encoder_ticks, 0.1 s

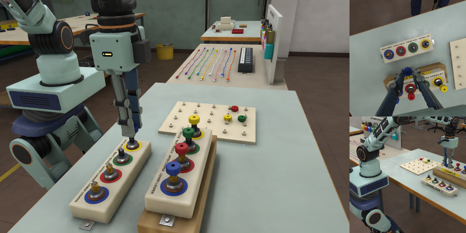R joints 80 43 66 91 -40 72 -7, 445 -310 1034, 1 1 -100, 0 100 1, 24. Torso joints 368. Base. Camera 661 -720 1277, -26 85 -46, 96 27 -3
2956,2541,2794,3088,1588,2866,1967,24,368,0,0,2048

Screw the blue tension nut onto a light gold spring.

3006,2559,2782,3098,1564,2850,1922,0,368,0,0,2048
